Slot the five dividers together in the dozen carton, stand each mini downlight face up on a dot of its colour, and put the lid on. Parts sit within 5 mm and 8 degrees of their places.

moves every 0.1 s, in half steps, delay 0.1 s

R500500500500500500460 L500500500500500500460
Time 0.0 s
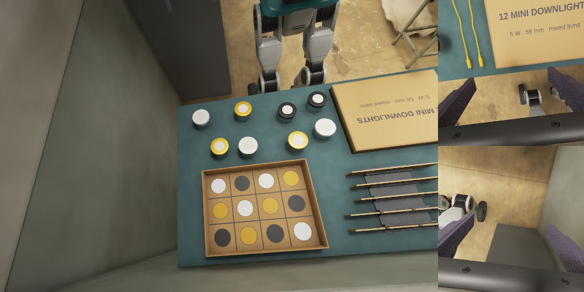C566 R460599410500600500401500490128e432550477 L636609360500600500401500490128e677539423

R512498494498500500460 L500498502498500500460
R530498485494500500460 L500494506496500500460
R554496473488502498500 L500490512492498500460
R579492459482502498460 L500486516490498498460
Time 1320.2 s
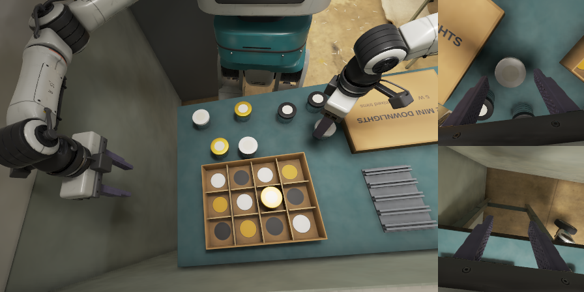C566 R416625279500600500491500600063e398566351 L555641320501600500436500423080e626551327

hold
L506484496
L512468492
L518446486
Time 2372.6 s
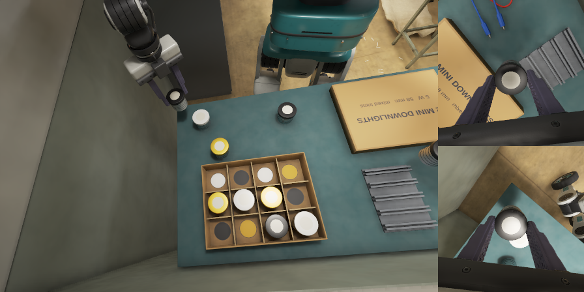C566 R444625344500600500582500558056e420569415 L607627290501600501461501408056e672566333

R500498500 L373500470
L373500468498502500500
L373500468e389494446
L373500468498502502500e389492458
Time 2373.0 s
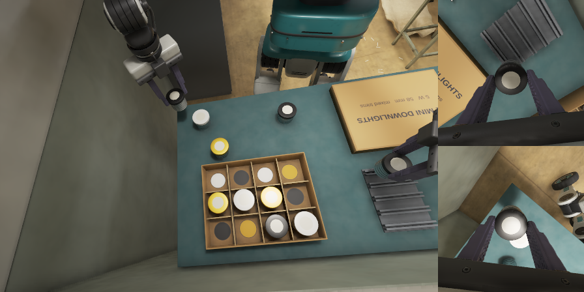C566 R444625344500600500582500558056e420569414 L579627283501600501460501408056e650566316

L373498468498502502500e383496468
L373500468e376496478
L375500468498502502500
L383498470
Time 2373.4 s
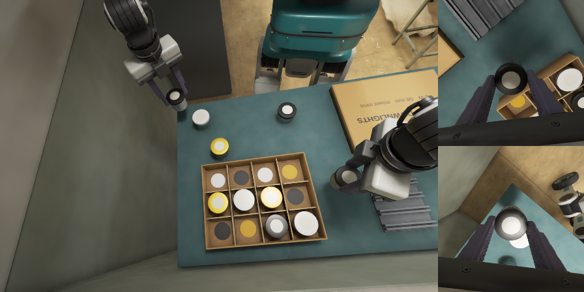C566 R444625344500600500582500558056e420569414 L552627276501600501459501409056e622565308

L397498472498502502500
L422500477
L450500485
L476498490
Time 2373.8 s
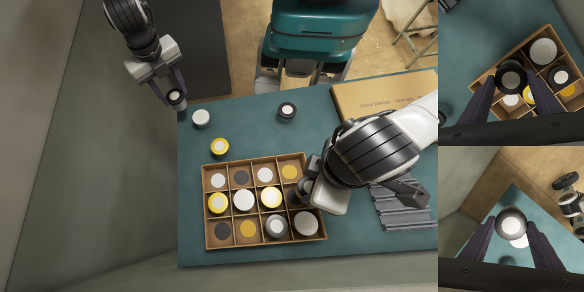C566 R444625344500600500582500558056e420569414 L531627271501600501458501409056e596564310

hold
hold
hold
R500500500 L502516500
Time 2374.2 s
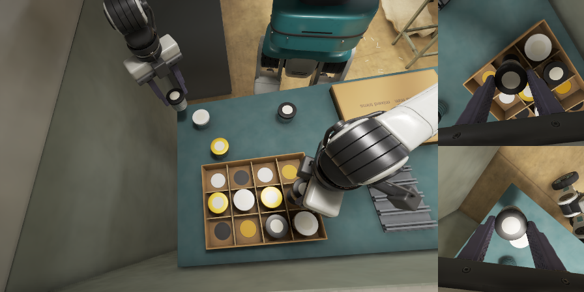C566 R444625344500600500582500558056e420569414 L530627270500600500458500409056e593564311

L502536500500502500500
L500552498
L500558498
L500554500
